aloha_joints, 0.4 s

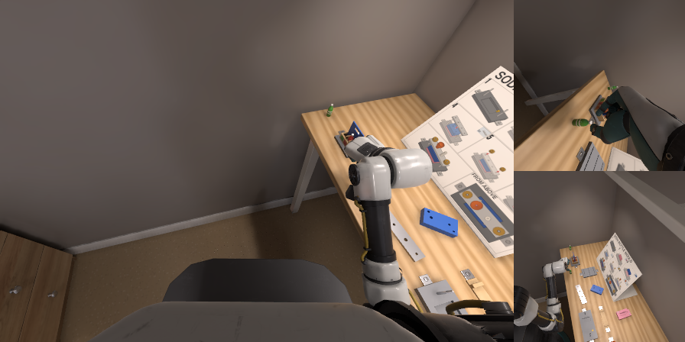R joints 0 13 128 9 -80 -30, 442 -293 83, 27 -37 -89, 87 49 6, 9, tips 15 30 124, 15 63 125, 6 44 74, -10 40 66, -21 39 59. Torso joints 425. Base. Camera 63 -3 615, 55 1 -84, 1 -100 0
[0.006, 0.233, 2.227, 0.161, -1.391, -0.521, 0.09, 0.015, 0.030, 0.124, 0.015, 0.063, 0.125, 0.006, 0.044, 0.074, -0.010, 0.040, 0.066, -0.021, 0.039, 0.059, 0.425, 0.000, 0.000, 0.000]

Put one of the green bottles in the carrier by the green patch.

[-0.013, 0.267, 2.140, 0.185, -1.283, -0.516, 0.09, 0.015, 0.030, 0.124, 0.016, 0.063, 0.125, 0.006, 0.044, 0.073, -0.010, 0.040, 0.066, -0.021, 0.039, 0.059, 0.425, 0.000, 0.000, 0.000]
